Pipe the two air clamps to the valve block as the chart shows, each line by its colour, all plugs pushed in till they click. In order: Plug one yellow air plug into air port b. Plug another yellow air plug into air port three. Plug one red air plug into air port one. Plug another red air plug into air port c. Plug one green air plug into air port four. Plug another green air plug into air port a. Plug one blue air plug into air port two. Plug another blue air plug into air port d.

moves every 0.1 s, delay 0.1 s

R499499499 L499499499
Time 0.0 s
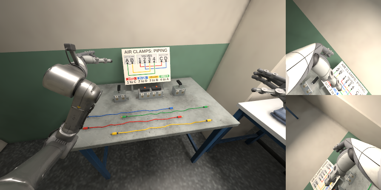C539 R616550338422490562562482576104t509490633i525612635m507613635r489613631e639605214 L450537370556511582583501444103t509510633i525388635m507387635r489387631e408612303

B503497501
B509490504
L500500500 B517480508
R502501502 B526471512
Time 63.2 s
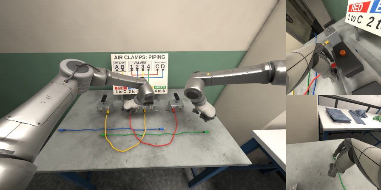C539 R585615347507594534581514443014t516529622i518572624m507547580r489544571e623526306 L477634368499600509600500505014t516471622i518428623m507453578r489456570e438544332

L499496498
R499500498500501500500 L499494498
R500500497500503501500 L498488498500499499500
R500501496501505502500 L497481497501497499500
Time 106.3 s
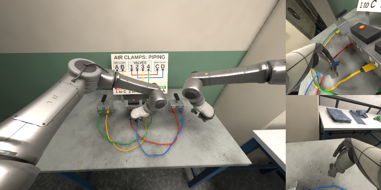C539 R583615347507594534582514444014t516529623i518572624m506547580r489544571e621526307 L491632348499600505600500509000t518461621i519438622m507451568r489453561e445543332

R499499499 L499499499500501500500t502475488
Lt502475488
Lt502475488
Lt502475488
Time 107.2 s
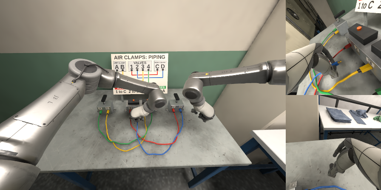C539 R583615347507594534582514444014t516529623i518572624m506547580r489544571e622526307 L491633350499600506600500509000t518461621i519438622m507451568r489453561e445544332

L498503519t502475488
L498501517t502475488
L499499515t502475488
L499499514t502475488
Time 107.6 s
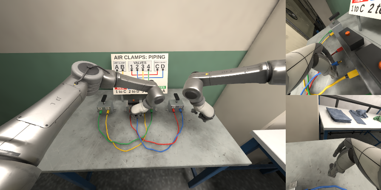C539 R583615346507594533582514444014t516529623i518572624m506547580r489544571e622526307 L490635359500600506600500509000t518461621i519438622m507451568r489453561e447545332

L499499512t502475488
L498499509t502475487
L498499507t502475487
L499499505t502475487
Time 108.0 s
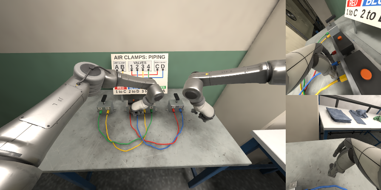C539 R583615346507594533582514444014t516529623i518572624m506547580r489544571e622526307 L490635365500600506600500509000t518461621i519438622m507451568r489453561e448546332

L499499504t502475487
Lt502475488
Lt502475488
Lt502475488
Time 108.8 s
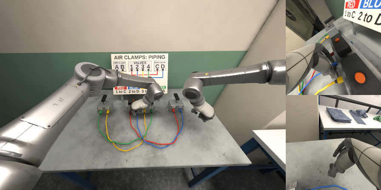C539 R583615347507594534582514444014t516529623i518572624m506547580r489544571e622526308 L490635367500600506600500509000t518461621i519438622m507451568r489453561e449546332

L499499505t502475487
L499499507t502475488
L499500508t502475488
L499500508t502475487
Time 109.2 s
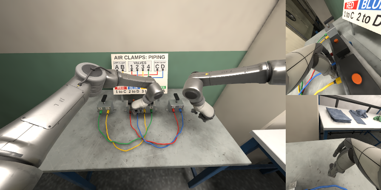C539 R583615347507594534582514444014t516529623i518572624m506547580r489544571e622526308 L490634369500600506600500509000t518461621i519438622m507451568r489453561e450547332

L499500507t502475487
L498499506t502475487
Lt503475488i505523486
L499500506t503475488
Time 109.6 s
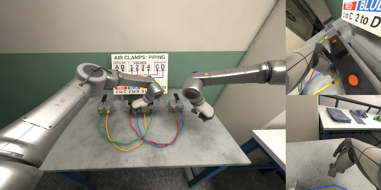C538 R583615347507594534582514444014t516529623i518572624m506547580r489544571e621526308 L490635370500600506600500509000t518461621i519438622m507451568r489453561e450547333

L499500505t503475488
L499500502t502475487
L499500500t502475487
L499500498t503475487
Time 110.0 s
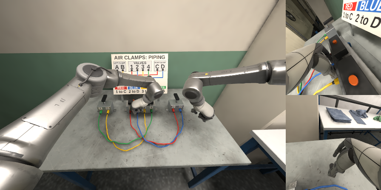C539 R583615347507594534582514444014t516529623i518572624m506547580r489544571e621526308 L490634370500600506600500509000t518460621i519437622m507451568r489453561e450547332

L499500498t502475488
L499500498t503475488
Lt503475488
Lt503475487
Lt503475487
Lt501486494i503514493
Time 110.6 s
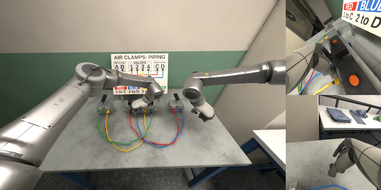C539 R583615347507594533582514444014t516529623i518572624m506547580r489544571e622526307 L490634369500600506600500509000t518461621i519437622m507451568r489453561e449547332

Lt500499500i500502500
Lt500501500i499500500
Li499499500
Lt500500499
Lt500501500i500499500
Lt499504500i499496500
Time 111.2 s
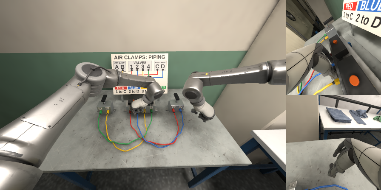C539 R583615347507594533582514444014t516529623i518572624m506547580r489544571e622526307 L490634369500600506600500509003t518463621i519436622m507451568r489453561e449547332

Lt499508501i499492501m500501505r500502505
Lt499509501i499491501m500501506r500501506
Lt498509501i499496501m500500506r500501506
Lt499509501m499500506r500501505
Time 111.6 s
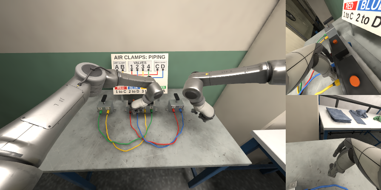C539 R583615346507594533582514444014t516529623i518572624m506547580r489544571e622526307 L490635369500600506600500509010t517466621i518428623m507452572r489455565e449547332

Li500500501m499501505r500502504
Lt499508501m500501504r500501503
Lt499508501
L501498499t499509501
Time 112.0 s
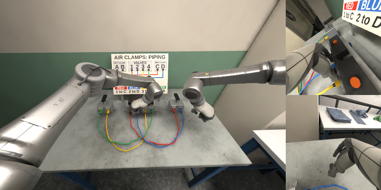C539 R584615347507594534582514444014t516529623i518572624m506547580r489544571e622526307 L490634369500600506600500509012t517469622i518428624m507453579r489457570e449547332

Lm500500501
L501497498
R500498498500501500500 L501495498
R499497497 L498489498501499500500t500501500
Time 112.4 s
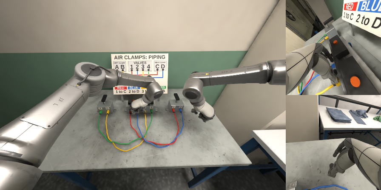C539 R584615347507594533582514444014t516529623i518572624m506547580r489544571e622526307 L490634369500600506600499509019t515476622i518428624m507453580r489456571e449546332

R498496495 L494482496t501496500
R498495493500501500500 L488476492502497499500t501494500
R499493491500502500500 L480472487504495499500
R499492490500502500500 L472471483505493498500t501497500
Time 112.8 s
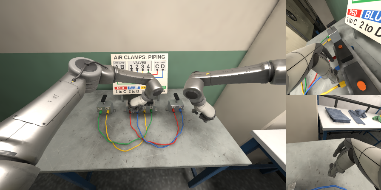C539 R583614345507594533581514443014t516529623i518572624m506547580r489544571e622525306 L488627367501600508599498511017t516474623i518428624m507453580r489456571e445541331

R499492489500502500500 L465473478506490497500
R499492489500502501500 L459475474506488497500
R499492489500502501500 L456477473505488498500
R500492489499502500500 L456479473505488499500
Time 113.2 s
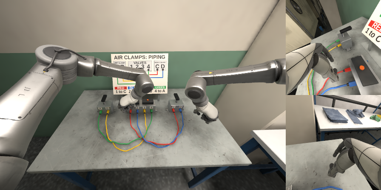C539 R584610341507594533579515441014t516529623i518572624m506547580r489544571e624524304 L474615359503598518597493524014t516471623i518428624m507453580r489456571e426530329

R500493490499502500500 L456480472504488499500
R500493491500502500500 L456481472503487498500e456483480
R499493490500502500500 L455483472503487499500
R499493490500502501500 L454485471503487499500
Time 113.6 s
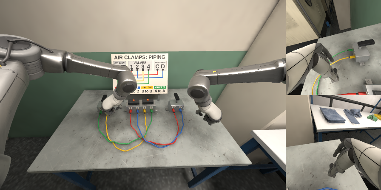C539 R584608337508594533577515438014t516529623i518572624m506547580r489544571e626523302 L455606347502596527591487540014t516471622i518428624m507453580r489456571e406522321

R499493490 L454488471502487499500
R500492490499502500500 L454491471502487500500
R500493491499502500500 L453495471501487500500
R500494492 L456498473500487500500
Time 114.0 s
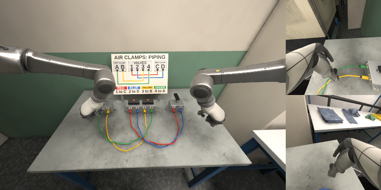C539 R584605333508594532575515436014t516529623i518572624m506547580r489544571e628521300 L436601336498595532581483556014t516471622i518428624m507453580r489456571e387518309

R499494492500502500500 L461501476500488500500
R500495493 L469503481500491501500
R500497495 L479503487499494501500e486500485
R501498497 L488502492499496501500e494499493
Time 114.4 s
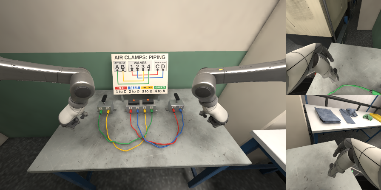C539 R584602330508595532574515434014t516529623i518572624m506547580r489544571e629520298 L419601326493595532571482568014t516471622i518428624m507453580r489456571e373519296

R501499499
hold
L500500499500500500500
hold
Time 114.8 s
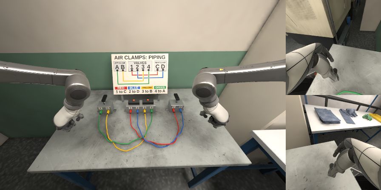C539 R584602329508595531574515434014t516529623i518572624m506547580r489544571e629520298 L416602324492595531569483570014t516471622i518428624m507453580r489456571e371518293

hold
hold
hold
hold
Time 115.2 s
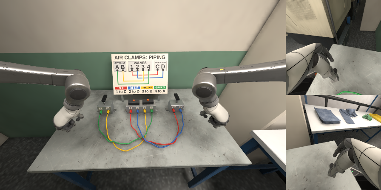C539 R584602329508595531574515434014t516529623i518572624m506547580r489544571e629520298 L416602324492595531569483570014t516471622i518428624m507453580r489456571e371518293

hold
hold
hold
hold
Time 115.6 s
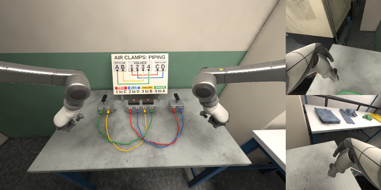C539 R584602329508595531574515434014t516529623i518572624m506547580r489544571e629520298 L416602324492595531569483570014t516471622i518428624m507453580r489456571e371518293

hold
L500499499
done
